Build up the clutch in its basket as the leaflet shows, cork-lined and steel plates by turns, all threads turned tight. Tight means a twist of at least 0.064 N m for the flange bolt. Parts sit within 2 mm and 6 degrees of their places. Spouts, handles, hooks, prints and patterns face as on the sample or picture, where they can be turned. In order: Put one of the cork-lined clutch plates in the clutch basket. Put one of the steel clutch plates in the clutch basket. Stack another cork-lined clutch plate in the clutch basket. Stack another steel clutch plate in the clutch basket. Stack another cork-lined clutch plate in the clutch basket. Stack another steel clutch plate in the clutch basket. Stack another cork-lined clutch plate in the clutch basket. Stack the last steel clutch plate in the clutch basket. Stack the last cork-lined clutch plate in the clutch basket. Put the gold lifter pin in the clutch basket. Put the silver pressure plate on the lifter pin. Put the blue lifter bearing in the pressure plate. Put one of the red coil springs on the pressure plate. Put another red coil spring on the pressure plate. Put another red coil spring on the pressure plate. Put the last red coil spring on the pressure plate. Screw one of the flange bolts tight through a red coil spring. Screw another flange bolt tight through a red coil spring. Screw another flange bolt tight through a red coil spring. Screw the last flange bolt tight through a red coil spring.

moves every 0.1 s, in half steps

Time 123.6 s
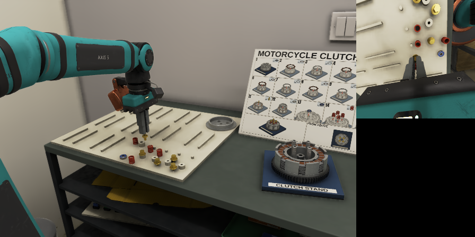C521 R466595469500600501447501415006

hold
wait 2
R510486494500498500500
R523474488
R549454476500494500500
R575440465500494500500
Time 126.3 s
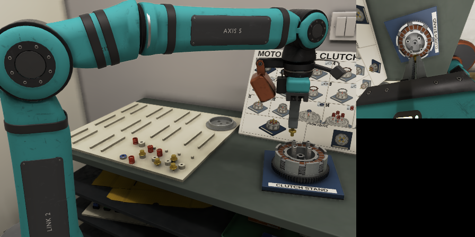C521 R567578426499600501472500404006

R529544485
R512552492
R503548495
R499540498
R498528499
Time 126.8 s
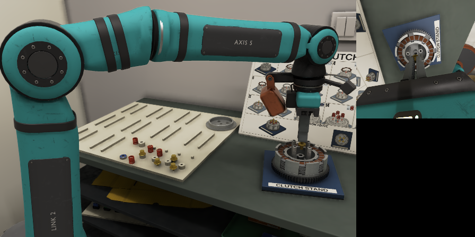C521 R571587425500600500472500404006

hold
hold
hold
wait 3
R496496499
hold
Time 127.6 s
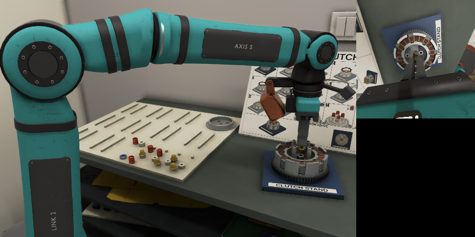C521 R571589425500600500472500404006

hold
hold
R498500499
R498504499
R498506499
R498508499
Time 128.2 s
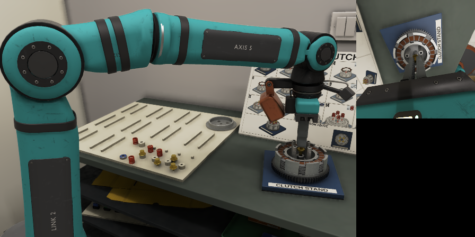C521 R571590425500600500472500404006

R498510499
R498510501
R498510501
R498510501
R498508499
